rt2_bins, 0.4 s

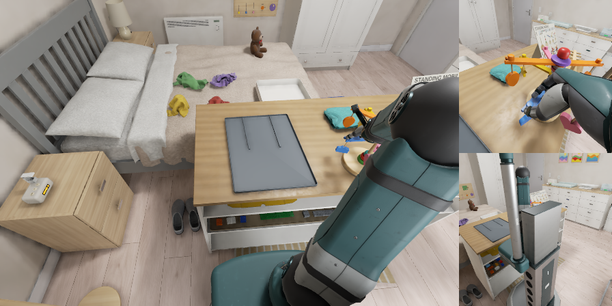R 516 -353 975, 50 15 -85, 23 -97 -3, 13, tips 15 27 125, 15 67 126, 7 43 74. Base. Head -6 50. Camera 17 165 1525, 64 -6 -77, -10 -100 0

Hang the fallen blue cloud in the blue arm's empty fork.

0 126 132 143 128 130 130 219 128 128 128 128 128 128 128 128 128 128 128 128 128 128
